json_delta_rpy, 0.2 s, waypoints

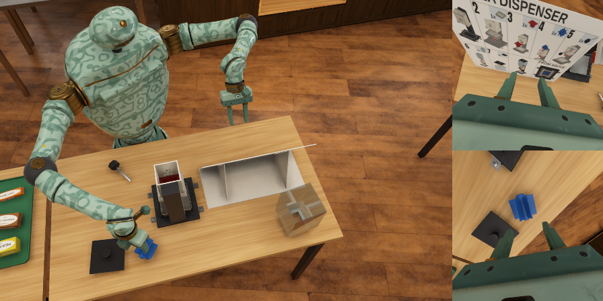R 607 -358 932, 7 -1 -100, 92 39 7, 60. L 532 196 1071, 41 -23 -88, -49 -87 -1, 45. Base. Camera 1087 -405 2109, -39 38 -84, 69 73 1

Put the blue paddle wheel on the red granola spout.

{"right": {"position": {"x": -4.9, "y": 6.7, "z": 2.4}, "rotation": {"roll": 0.4, "pitch": 3.6, "yaw": -0.5}}, "left": {"position": {"x": -0.3, "y": -0.7, "z": -0.2}, "rotation": {"roll": 0.0, "pitch": -0.1, "yaw": 0.1}}, "base": {"forward": 0.2, "left": -0.2, "turn_left": 0.0}}
